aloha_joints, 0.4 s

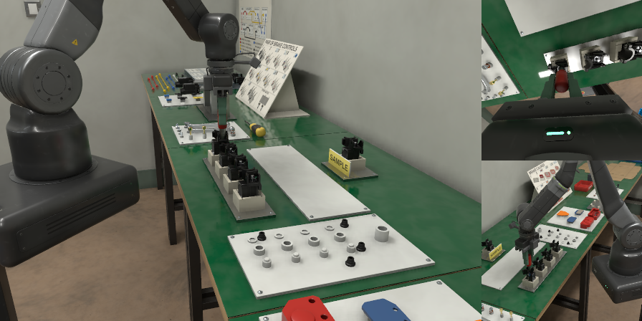R joints 9 37 101 0 42 42, 468 -132 126, 0 0 -100, -78 -63 0, 23. Torso joints 502. Base. Camera -393 -738 406, 79 50 -35, 54 -84 0
[0.161, 0.641, 1.765, -0.001, 0.734, 0.729, 0.21, 0.502, 0.000, 0.000, 0.000]

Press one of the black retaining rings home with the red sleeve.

[0.236, 0.579, 1.785, -0.100, 0.841, 0.721, 0.12, 0.502, 0.000, 0.000, 0.000]
